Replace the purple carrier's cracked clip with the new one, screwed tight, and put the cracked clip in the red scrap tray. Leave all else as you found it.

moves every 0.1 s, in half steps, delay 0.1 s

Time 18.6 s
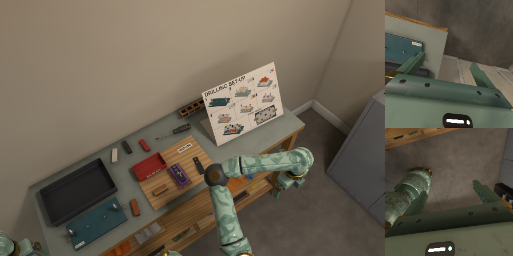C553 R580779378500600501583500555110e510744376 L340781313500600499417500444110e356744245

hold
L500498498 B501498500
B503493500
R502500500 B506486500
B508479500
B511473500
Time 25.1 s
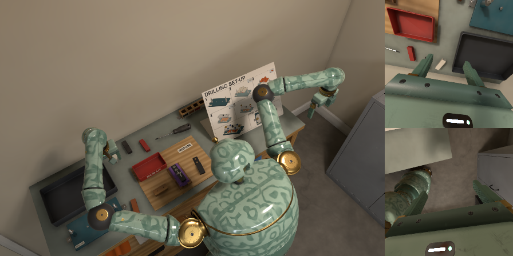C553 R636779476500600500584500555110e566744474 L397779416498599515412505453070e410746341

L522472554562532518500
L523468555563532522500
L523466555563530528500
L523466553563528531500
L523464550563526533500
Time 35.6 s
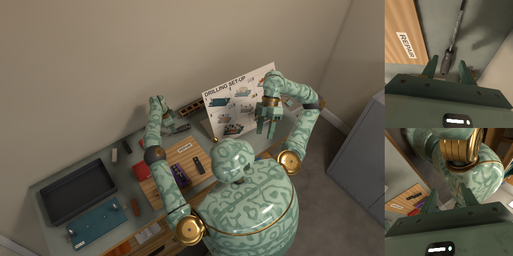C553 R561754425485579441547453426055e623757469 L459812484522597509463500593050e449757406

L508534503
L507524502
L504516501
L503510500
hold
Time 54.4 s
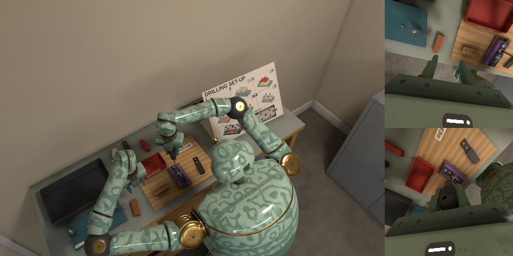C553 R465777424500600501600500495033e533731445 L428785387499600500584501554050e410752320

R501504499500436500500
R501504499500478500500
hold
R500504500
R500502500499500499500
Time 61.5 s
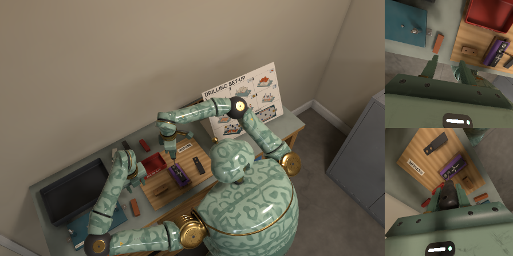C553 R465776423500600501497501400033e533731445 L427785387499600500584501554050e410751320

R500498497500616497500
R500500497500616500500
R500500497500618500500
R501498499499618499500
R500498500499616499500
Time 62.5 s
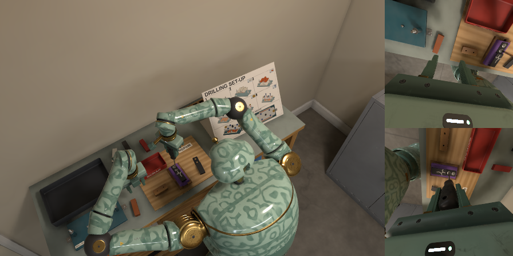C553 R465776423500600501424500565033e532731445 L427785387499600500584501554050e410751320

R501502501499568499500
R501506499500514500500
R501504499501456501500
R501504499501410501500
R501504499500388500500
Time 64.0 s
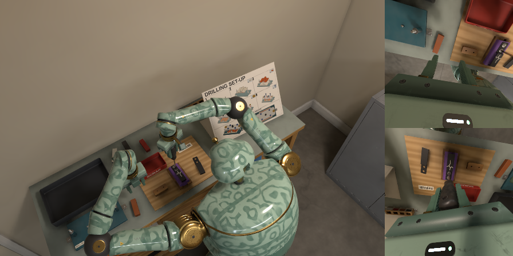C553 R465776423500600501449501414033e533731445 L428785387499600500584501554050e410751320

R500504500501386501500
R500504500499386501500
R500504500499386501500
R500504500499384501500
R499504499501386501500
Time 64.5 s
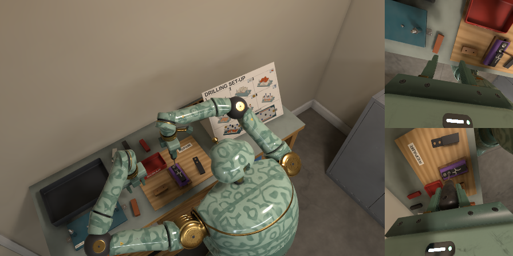C553 R465776424500600501552501414033e533731445 L428785387499600500584501554050e410751320

R499504499501384501500
R500504500499386501500
R500504500499386501500
R499504499500392500500
R500504497500432500500
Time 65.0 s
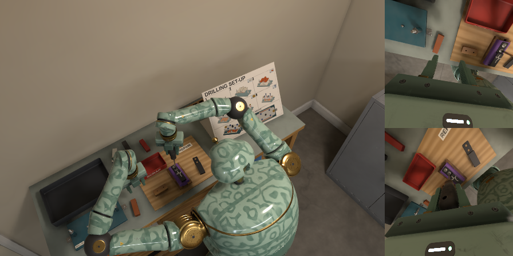C553 R465776424500600501600500505033e533731445 L428785387499600500584501554050e410751320

R501504499500476500500
hold
hold
R500498500
R500494500500502500500
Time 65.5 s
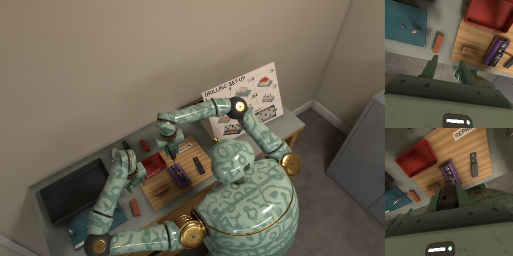C553 R465776424500600501594500533033e533731445 L428785387499600500584501554050e410751320

R501494499500524500500
R501496499500552500500
R501498499500584500500
R503498500499606499500
R503498500499614499500
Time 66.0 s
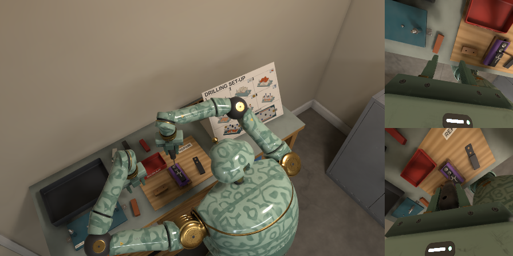C553 R464776424500600501600500495033e533730444 L427785387499600500584501554050e410751320

R503500500500616497500
R503500497501616499500
R503498497500616500500
R501498499500618500500
R501498499499618499500
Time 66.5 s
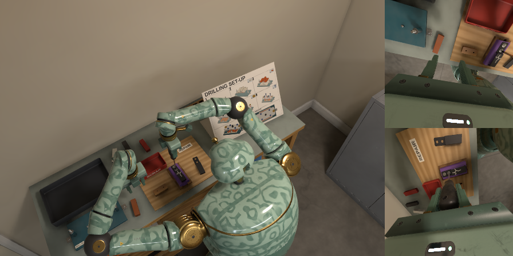C553 R465776423500600501540501409033e533730445 L427785387499600500584501554050e410751320

R501498499499616499500e496506504
R501498499500618497500
R501500499500618497500
R500500497500616500500
R500498497500616500500
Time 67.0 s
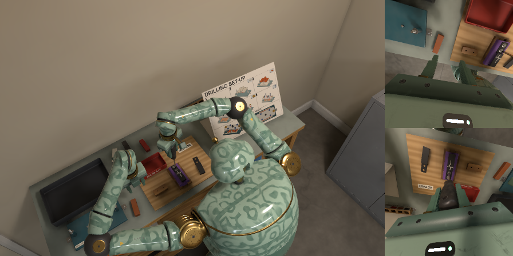C553 R465776423500600501435501424033e533731445 L427785387499600500584501554050e410751320

R501498499500618497500
R500498500500618497500
R499498499499616499500
R499500499500616500500
R500500500500618500500
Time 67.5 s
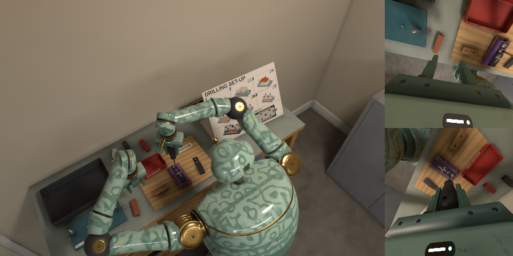C553 R465776423500600501403500526033e533731445 L427785387499600500584501554050e410751320

R501498499499616499500
R500498500499608499500
R500504500499568499500
R501508499500516500500
R501506499501456501500
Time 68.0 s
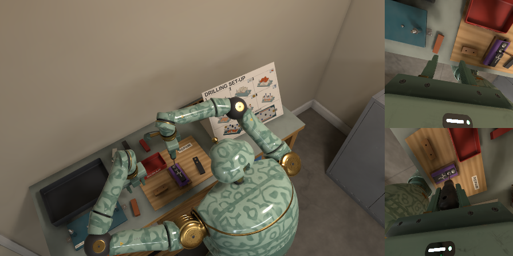C553 R464776423500600500466500594033e532731445 L427785387499600500584501554050e410751320

R501504499501410501500
R501504499501390501500
R501504499501386501500
R503504500501384501500
R501504501501386501500
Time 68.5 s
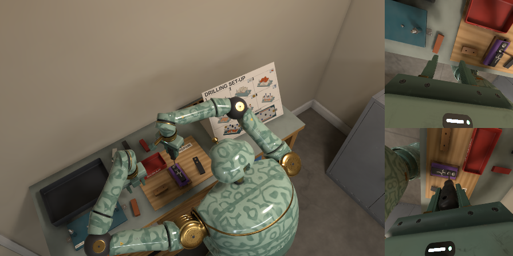C553 R465776423500600501411499545033e533731445 L428785387499600500584501554050e410751320

R501504501500386500500
R501504501501386501500
R501504499501384501500
R500504500501386501500
R501504501500386503500
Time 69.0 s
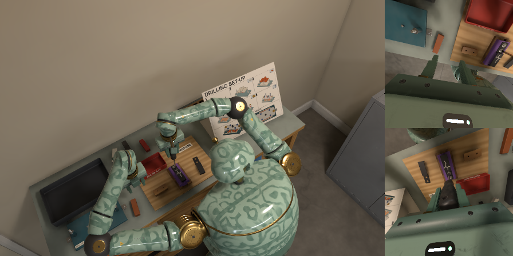C553 R465776423500600501418500443033e533731445 L428785387499600500584501554050e410751320

R501504501500386503500
R500504500501386501500
R500504500501386501500
R500504500500384500500
R499504501499384501500
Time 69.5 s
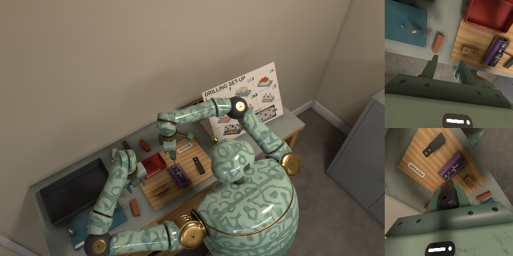C553 R465776423500600501511501401033e533730445 L427785386499600500584501554050e410751320

R500504500499386501500
R500504500500388503500
R500504500501386501500
R500504500500384500500
R500504500500384500500
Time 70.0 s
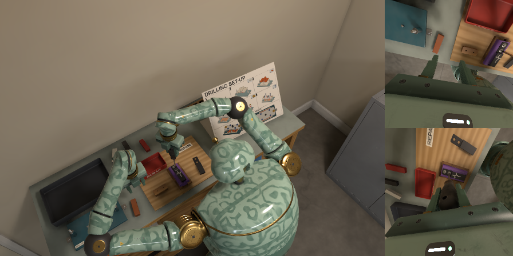C553 R465776424500600501593501462033e533730445 L428785387499600500584501554050e410751320

R500504500500394500500
R500504500500434500500
R501504499500476500500
hold
hold
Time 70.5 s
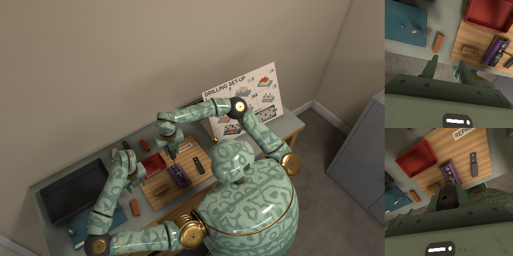C553 R464776424500600501594500533033e533731445 L428785387499600500584501554050e410751320

R500498500
R500494500500502500500
R501494499500524500500
R501496499500552500500
R503498500500582500500
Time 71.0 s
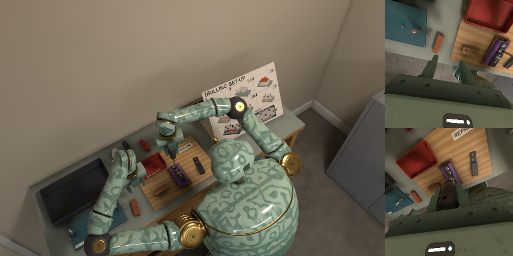C553 R464776424500600501597500526033e533730444 L427785387499600500584501554050e410751320

R503498500499606499500
R503498500499616499500
R501498499500616497500
R501498499501618499500
R501498499500616500500
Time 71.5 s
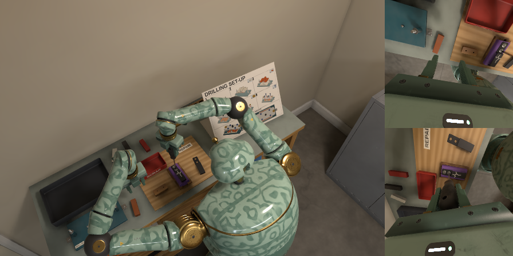C553 R465775424500600500576500435033e533730444 L427785387499600500584501554050e410751320

R503500497500616500500e501506507
R503500497499618499500
R501498499499618499500
R501498499499616499500
R501498499500618497500
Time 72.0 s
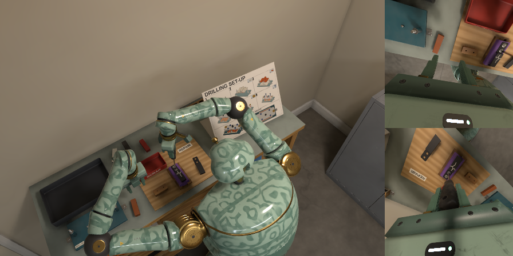C553 R465775423500600501475500403033e533731445 L427785387499600500584501554050e410751320

R500498497500618497500
R500498497500618500500
R500500497500616500500
R500500500499618499500
R500498500500618497500
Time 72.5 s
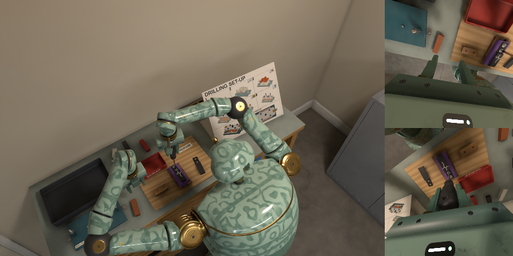C553 R465775423499600501402500481033e533730445 L427785387499600500584501554050e410751320

R500498500500618497500
R500498497499618499500
R501500499499618499500
R500500500499608499500e499506504
R500504500500566500500
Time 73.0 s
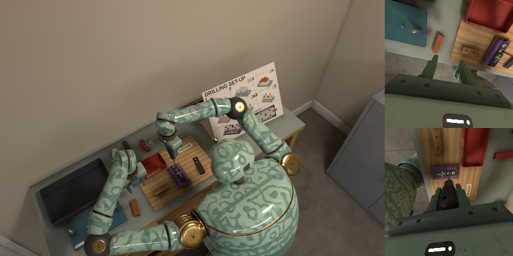C553 R464775423500600500441500581033e533730444 L427785387499600500584501554050e410751320

R500506500500516500500
R501504499500456500500
R501504499501410501500
R501504499501390501500
R501504499501386501500
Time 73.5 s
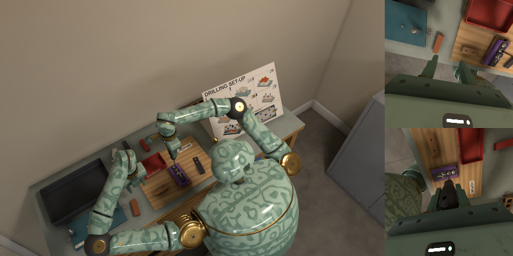C553 R464776423500600501437500578033e533731445 L428785387499600500584501554050e410751320

R503504500501384501500
R501504501501384501500
R501504501501386501500
R501504501501386501500
R501504501501386501500
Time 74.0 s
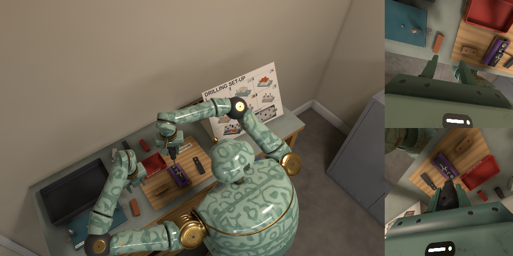C553 R465776423500600501402500482033e533731445 L428785387499600500584501554050e410751320

R500504500501386501500
R500504500501386501500
R501504501500386503500
R501504501500386503500
R499504501501386501500
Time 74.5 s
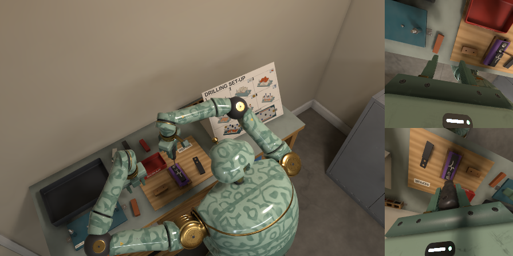C553 R465776423500600501469501405033e533731445 L428785386499600500584501554050e410751320

R499504501500386500500
R499504501500386500500
R500504500500384503500
R500504500500384503500
R500504500500386503500
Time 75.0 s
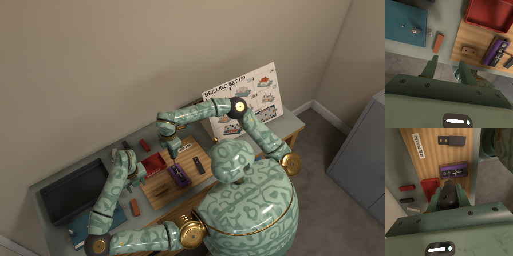C553 R465776424500600501569501428033e533730445 L428785387499600500584501554050e410751320

R499504499500386500500
R499504499500384500500
R499504499500394500500
R500504500499434501500
R501504499500476500500
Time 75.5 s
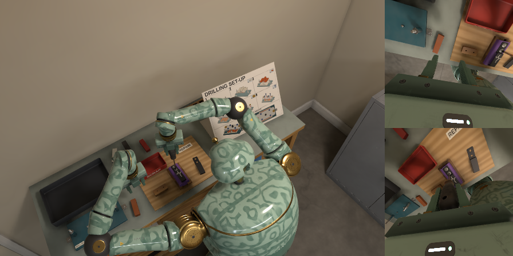C553 R464776424500600501597500524033e533730444 L427785387499600500584501554050e410751320

R501504499500494500500
hold
R500502500
R500498500
R501494499500504500500
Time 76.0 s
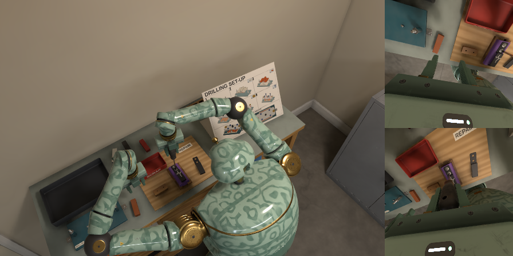C553 R464776424500600500594500534033e533731444 L428785387499600500584501554050e410751320

R501494499500526500500
R503496500500552500500
R503498500500582500500
R501498499500604500500
R501498499499614499500
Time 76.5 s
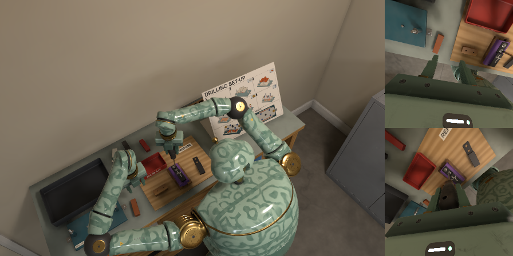C553 R465775424500600501599500485033e533730444 L427785387499600500584501554050e410751320

R503500500499618499500
R503500500500618497500
R501498499500618497500
R501498499500616500500
R503498497500618500500e500504506
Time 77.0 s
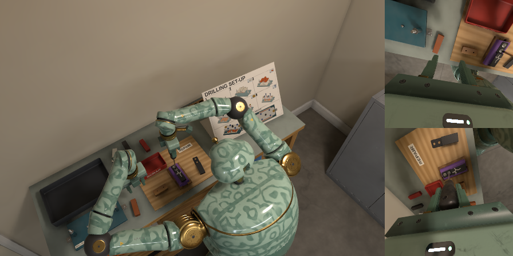C553 R465775424500600501530500405033e533730444 L427785387499600500584501554050e410751320

R503498497499618499500
R501500499500618497500
R500498497500616497500
R500498497500618500500
R501498499500616500500
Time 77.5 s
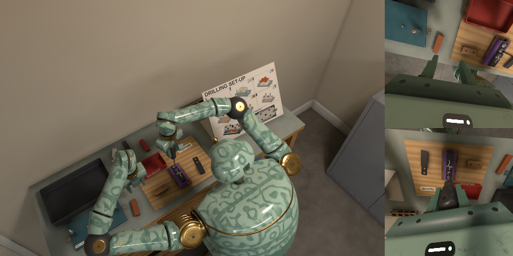C553 R465775423500600501427500432033e533730444 L427785387499600500584501554050e410751320

R501498499499616499500
R499498499500616497500
R499500499500616497500
R500500500499618499500
R500500500499618499500
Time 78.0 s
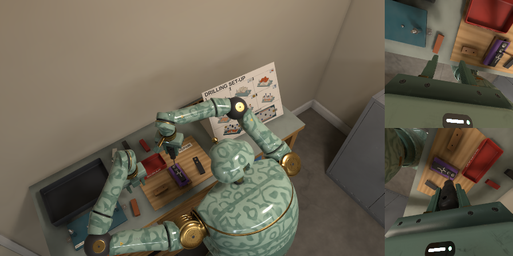C553 R464775423500600501407500537033e533730444 L427785387499600500584501554050e410751320

R500498500499616499500
R501498499501610499500
R501504499501568499500
R501508499500514500500
R501506501500456500500
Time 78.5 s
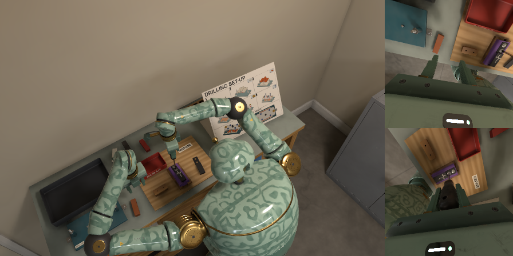C553 R464776423500600501466499594033e533730444 L427785386499600500584501554050e410751320

R500504500500410500500
R501504499501390501500
R501504499501386501500
R503504500501384501500
R501504501501386501500
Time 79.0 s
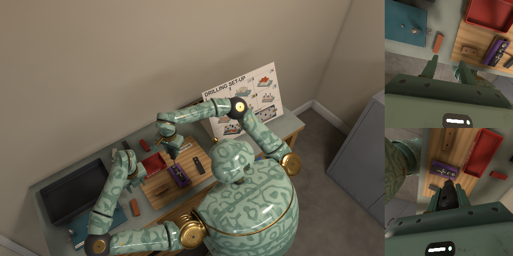C553 R465776423500600501406500535033e533730444 L428785387499600500584501554050e410751320

R501504501501386501500
R501504501501384501500
R501504501501386501500
R501504501501386501500
R501504501501386501500
